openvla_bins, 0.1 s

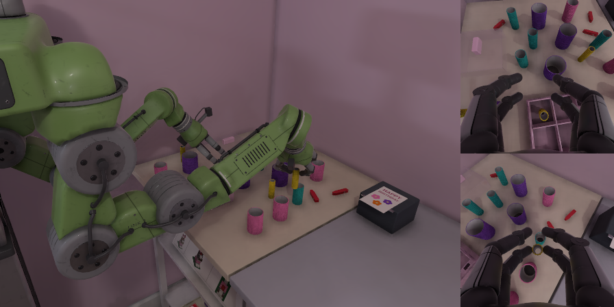R 190 34 1016, 22 39 90, 94 16 -30, 14, tips 18 -15 147, 18 15 146, -18 17 147, -18 -17 147. L -49 -3 1148, 57 55 61, 44 43 -79, 49, tips 18 32 146, 18 -32 147, -18 -33 146, -18 33 146. Base. Camera 654, 1 -88 -47

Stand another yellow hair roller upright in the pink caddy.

110 126 132 128 127 128 30 128 128 128 128 128 128 128 128 128 128 128 128 135 123 135 128 130 129 99 128 128 128 128 128 128 128 128 128 128 128 128 128 128 128
